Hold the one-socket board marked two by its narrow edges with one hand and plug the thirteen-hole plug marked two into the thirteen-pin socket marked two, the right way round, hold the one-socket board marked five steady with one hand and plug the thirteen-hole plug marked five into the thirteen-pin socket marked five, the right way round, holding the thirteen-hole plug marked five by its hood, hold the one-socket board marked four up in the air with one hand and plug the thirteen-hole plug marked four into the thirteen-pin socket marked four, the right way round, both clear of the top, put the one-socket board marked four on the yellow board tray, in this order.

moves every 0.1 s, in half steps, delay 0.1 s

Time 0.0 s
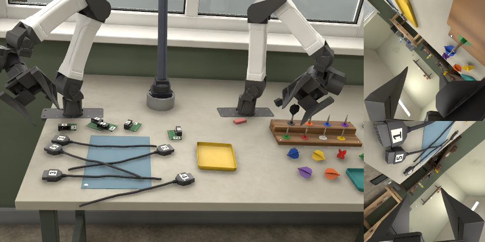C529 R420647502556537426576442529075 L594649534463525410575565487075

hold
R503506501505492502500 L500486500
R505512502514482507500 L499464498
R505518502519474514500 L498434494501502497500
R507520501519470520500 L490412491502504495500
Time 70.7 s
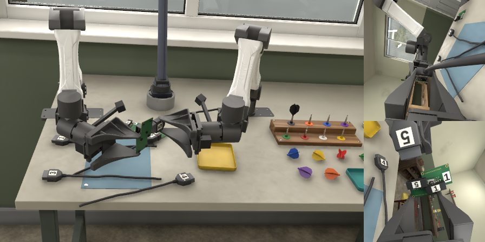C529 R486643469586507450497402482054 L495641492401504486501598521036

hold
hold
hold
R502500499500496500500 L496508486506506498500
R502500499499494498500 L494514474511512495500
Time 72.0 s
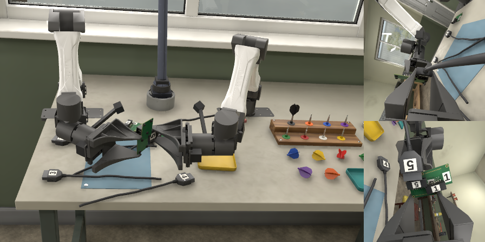C529 R486644469589507455498402481054 L492644484400508498507595529036

hold
hold
R507496517499490498500 L505506476502492499500
R508498525500488500500 L512508462504488498500
R509498527500486500500 L513510460502486499500
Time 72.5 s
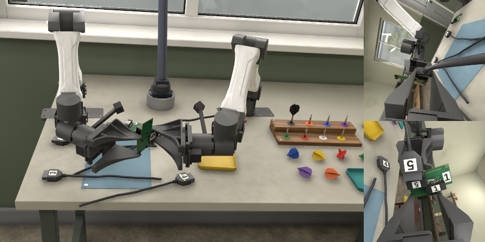C529 R486644469589507455498402481054 L493644483400508498507595530036

R511498530501484497500 L511506459501482497500
R514502533502482499500 L507496460497482497500
R513508536503482501500 L506486458495482498500
R514514538504482500500 L504480457491482499500
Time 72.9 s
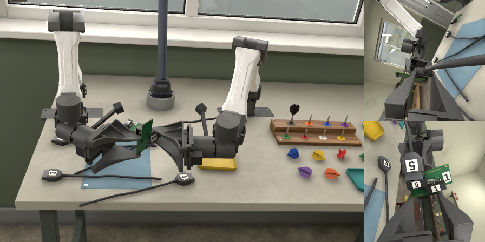C529 R486645469589508455499402480054 L494644482400507498507595530036

R514514539504482500500 L504478457491480499500
R517512545503484501500 L501484456490472502500
R518506549503486501500 L498494453489466505500
R523498555500484500500 L493502453491462504500
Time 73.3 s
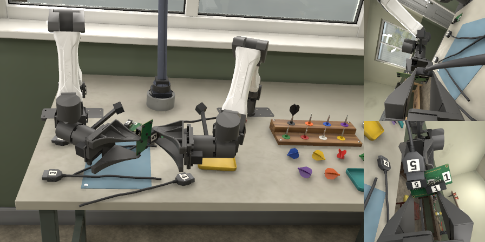C529 R486645469588508452498402480054 L493644482400506496505596528036

R529490559497480499500 L491506452493462503500
R532488560 L495506452496466502500
hold
L497506458
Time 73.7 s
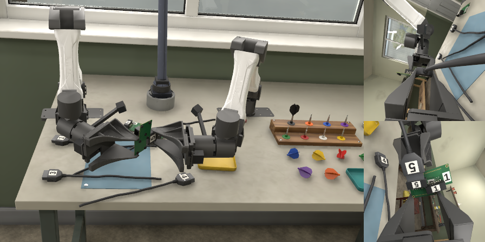C529 R485644469585508447497402480054 L492644481401503488500597524036

hold
hold
hold
hold
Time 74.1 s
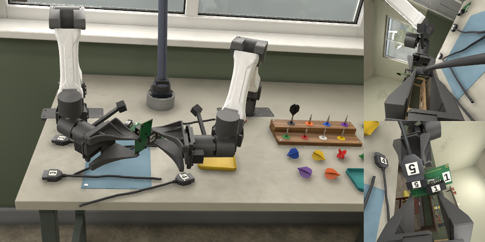C529 R485644469585508447497402481054 L492644481401503488500597524036

hold
hold
R523496540499482498500 L491504480504484498500
R515496524500492500500 L487500499504490498500
R516492522500494500500 L488498498
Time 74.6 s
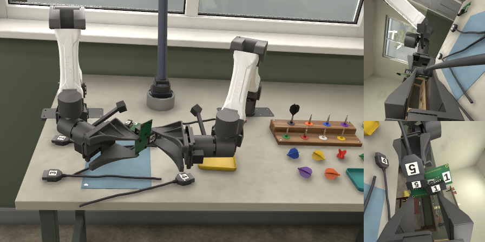C529 R485645469584509446498402479054 L492645482401503488500597525036

R522488526497490499500 L486496493501488497500
R529484538497480497500 L483500479501486497500
R537484552496470495500 L482504467501482497500
R538484554498466494500 L484504461
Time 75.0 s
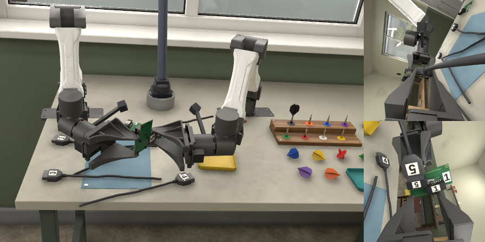C529 R485644470584510446498402479054 L491644482401504486500596526036

R539486555498466494500 L485506459
L486508462
hold
hold
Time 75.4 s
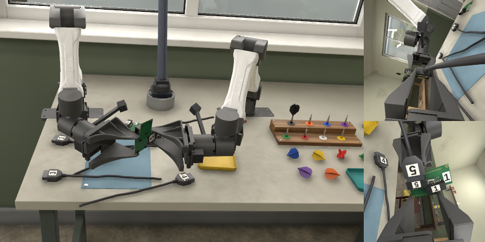C529 R485644469584509446498402481054 L491644481401504487500597525036

hold
R546490585500454494500 L487514445503468497500
R557486610500442494500 L490520426504458494500
R565484633500430494500 L494524409506450493500
R572482656501420491500 L497528390505440491500
R579476682502408488500 L501532374504430490500
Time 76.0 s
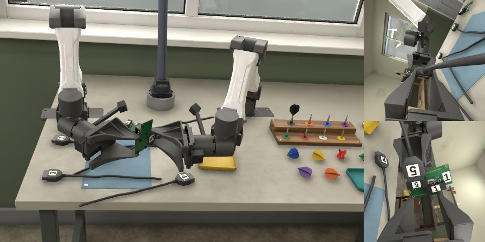C529 R486644470585509448498402481054 L491645481401504486500596527036

R583472706502396488500 L507536356504420490500
R582472726503384488500 L513544340505412487500
R584470747503374488500 L518548325506404484500
R583470749502374488500 L521550324509402485500
